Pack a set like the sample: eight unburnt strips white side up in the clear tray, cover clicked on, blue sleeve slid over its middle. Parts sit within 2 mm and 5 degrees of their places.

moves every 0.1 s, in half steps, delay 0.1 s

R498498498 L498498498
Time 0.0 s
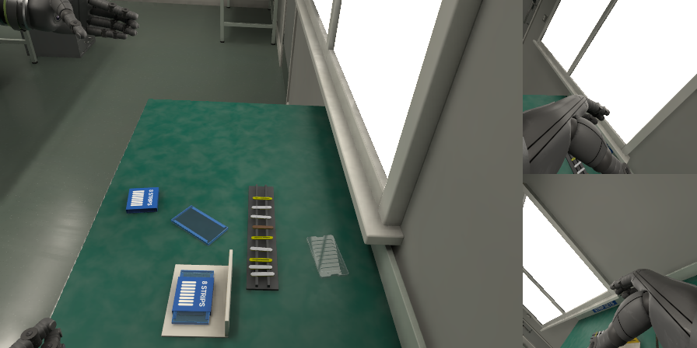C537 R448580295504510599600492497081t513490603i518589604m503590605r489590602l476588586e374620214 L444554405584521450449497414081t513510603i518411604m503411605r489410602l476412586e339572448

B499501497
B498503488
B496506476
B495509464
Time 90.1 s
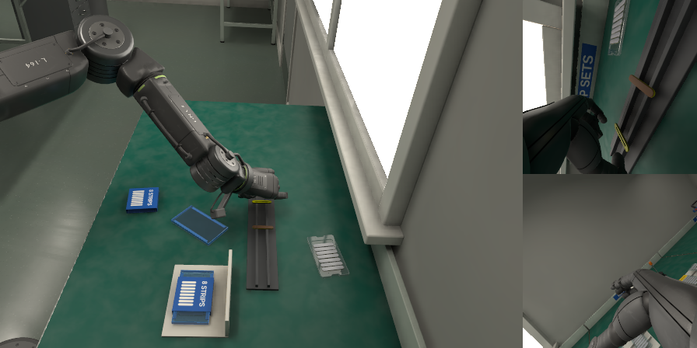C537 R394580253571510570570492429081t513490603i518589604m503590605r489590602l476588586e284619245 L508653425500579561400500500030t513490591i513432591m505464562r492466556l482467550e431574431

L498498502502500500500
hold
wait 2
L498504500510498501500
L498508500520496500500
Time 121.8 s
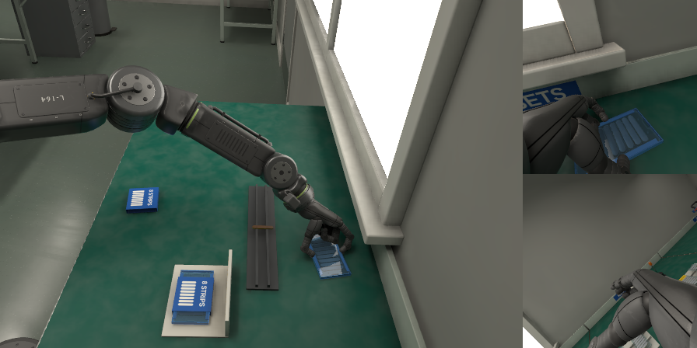C537 R393580252571510570570492429081t513490603i518589604m503590605r489590602l476588586e284620245 L540659389507588453402498481036t516493595i515428594m505462552r492464547l482465543e449588411

L498476498
L498470498
L496468500
L494476501
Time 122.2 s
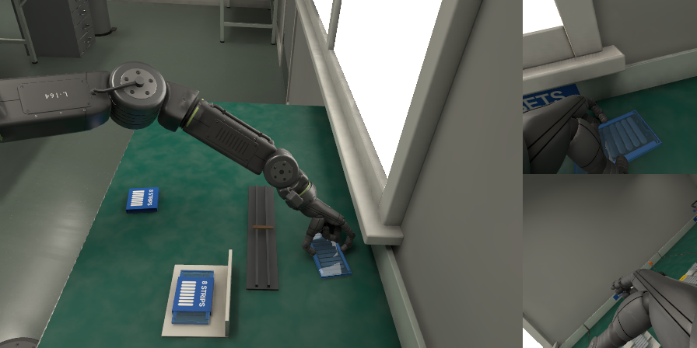C537 R394580253571510570570492429081t513490603i518589604m503590605r489590602l476588586e284620245 L541657389506588453402497482035t514493596i513429595m505462552r492464547l482465543e447587413

L496484500
hold
hold
hold
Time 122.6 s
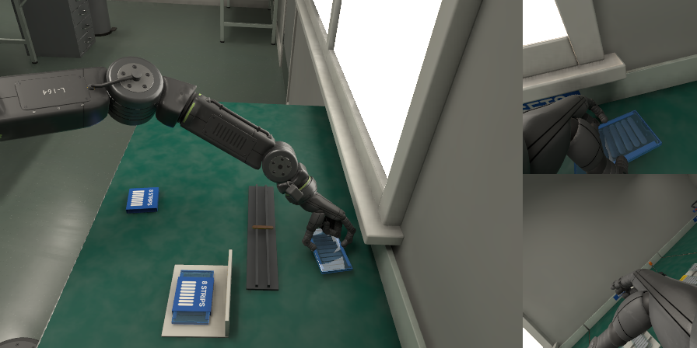C537 R394579253571510570570492429081t513490603i518589604m503590605r489590602l476588586e284620245 L541654389506588453402497482035t514493596i513429595m505462552r492464547l482465543e447586414

hold
L482492502500504500500t501487498i501512498
L464488506500508500500t501489498i501511498
L435476513500516500500t501490498i501510498
L407468518498526500500t500491499i501509499
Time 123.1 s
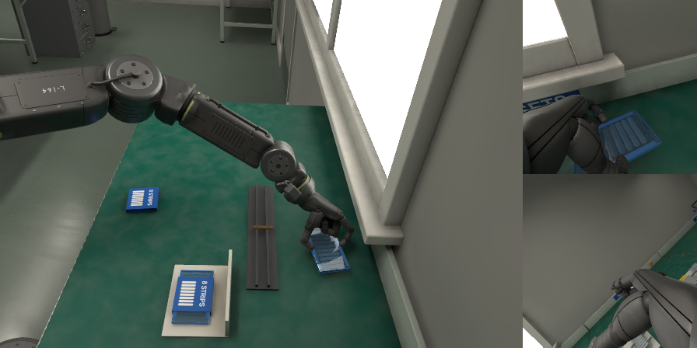C537 R394580253571510570570492429081t513490603i518589604m503590605r489590602l476588586e284620245 L539653389505588453401497483035t514493596i513429595m505462552r492464547l482465543e445585416

L387462520498534500500t500492499i501508499
L378460521498540500500e412480584
L373462519498544500500e408494578
L372466522498546500500
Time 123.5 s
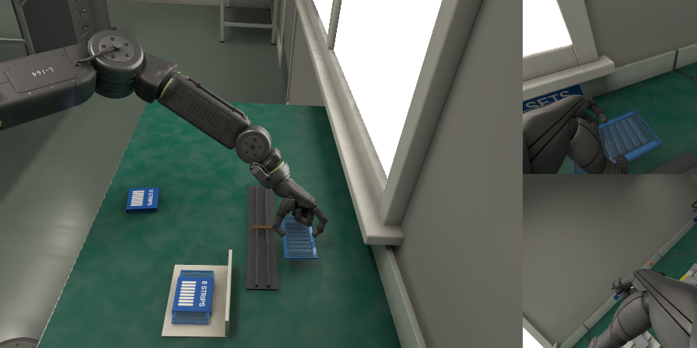C537 R394579253571510570570492429081t513490603i518589604m503590605r489590602l476588586e284620245 L523648392498588452400497499035t514493596i513429595m505462552r492464547l482465543e434579429

L370472522498548502500t500493499i500507499
L370474522498548502500
L372480522498546502500
L376484521498542502500i501507499
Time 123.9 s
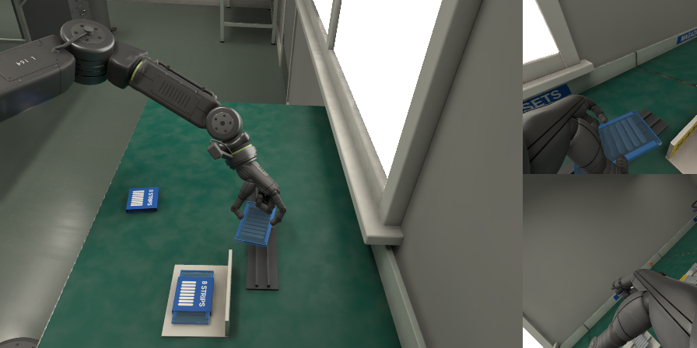C537 R394580253571510570570492429081t513490603i518589604m503590605r489590602l476588586e284620245 L501643396486588454403497525036t514493595i512429595m505462552r492464547l482465543e418579440

L397488517498536500500
L421490512498528502500
L450494507
L472496505498510502500
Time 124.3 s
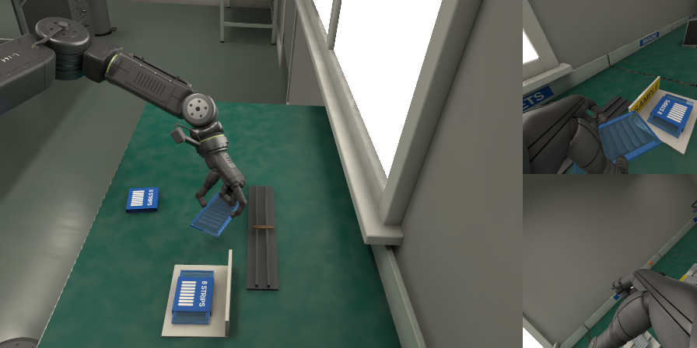C537 R394579253571510570570492429081t513490603i518589604m503590605r489590602l476588586e284620245 L484641399477588458410497544036t514493595i513429595m505462552r492464547l482465543e405581446

hold
L494498501
L496498500
hold
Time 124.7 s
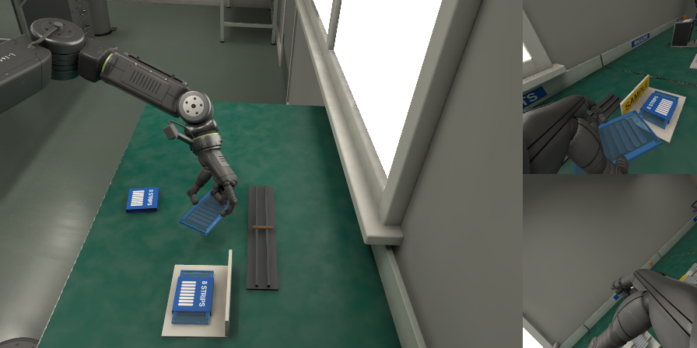C537 R394580253571510570570492429081t513490603i518589604m503590605r489590602l476588586e284620245 L480641400474587458412497548036t514493595i513429595m505462552r492464547l482465543e403581446

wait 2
B500500502
B500500505
B500500508
B500500510
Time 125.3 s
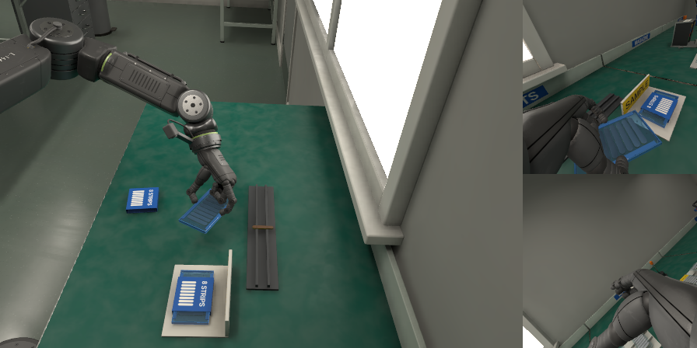C537 R395580253570510570571492430081t513490603i518589604m503590605r489590602l476588586e285620245 L480641401474587458412497548036t514493595i513429595m505462552r492464547l482465543e403581447

B500499512
B499499514
B499500516
B499500517
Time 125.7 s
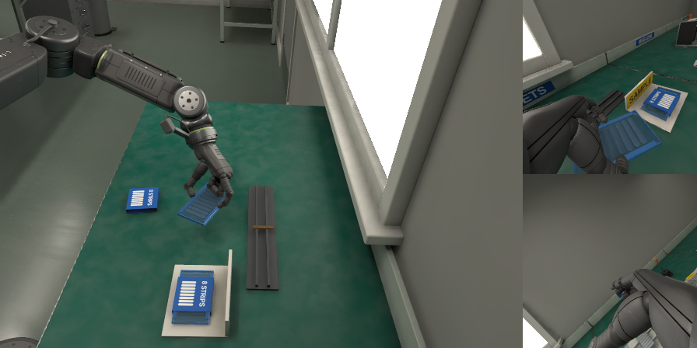C537 R398580255568510573573492433081t513490603i518589604m503590605r489590602l476588586e288620243 L478641406476587457410497544036t514493595i513429595m505462552r492464547l482465543e399581449

B500500517
B500499518
B500499518
B499499517
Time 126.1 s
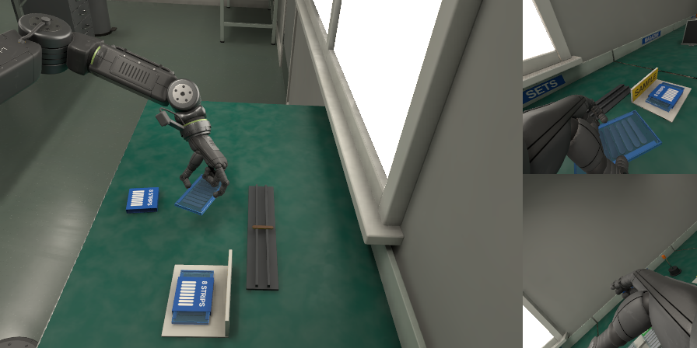C537 R403580259564510576577492436081t513490603i518589604m503590605r489590602l476588586e293620241 L475641414478587456408497540036t514493595i513429595m505462552r492464547l482465543e394581453

B499500516
B500500515
B500500514
B500500512
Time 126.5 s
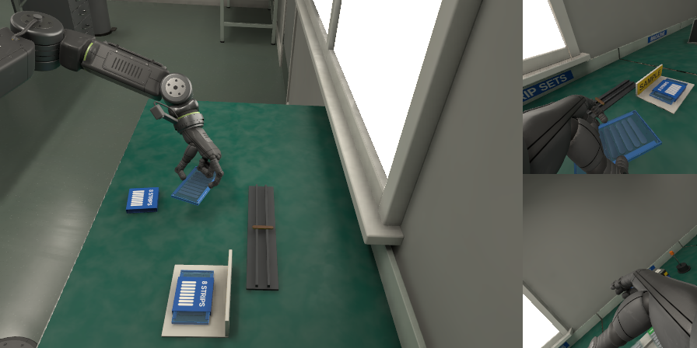C537 R407579263561510579580492440081t513490603i518589604m503590605r489590602l476588586e299620240 L472641421480587455407497536036t514493595i513429595m505462552r492464547l482465543e389581456

B500500509
B500499507
hold
B500500503
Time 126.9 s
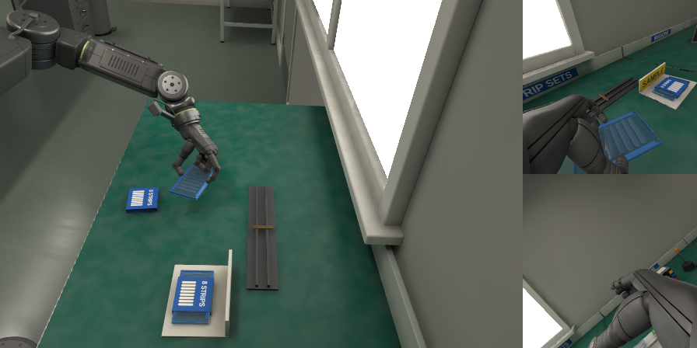C537 R409580265559510580581492442081t513490603i518589604m503590605r489590602l476588586e302620239 L470641424481587455406497533036t514493595i513429595m505462552r492464547l482465543e387581457

B500500511
B499499527
B499499545
B498499558
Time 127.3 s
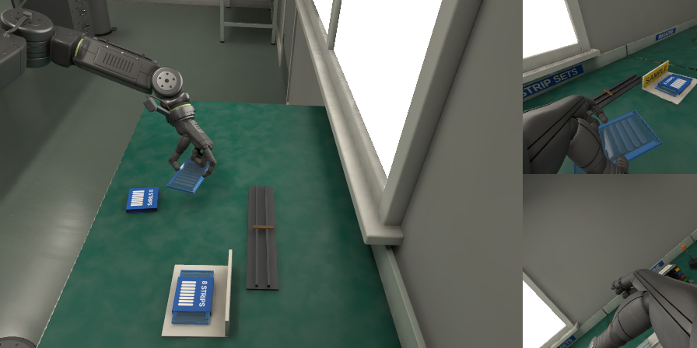C537 R413580269555510583584492446081t513490603i518589604m503590605r489590602l476588586e306620238 L466641431483587454404497529036t514493595i513429595m505462552r492464547l482465543e383581459

B498498566
B498498569
B499498566
B499498557
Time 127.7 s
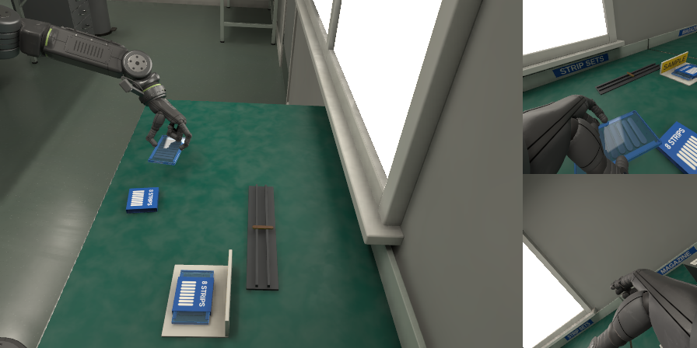C537 R427579286538510592592492463081t513490603i518589604m503590605r489590602l476588586e326620236 L449641456492587451401497510036t514493595i513429595m505462552r492464547l482465543e362581467

B499498543
B499499525
hold
hold
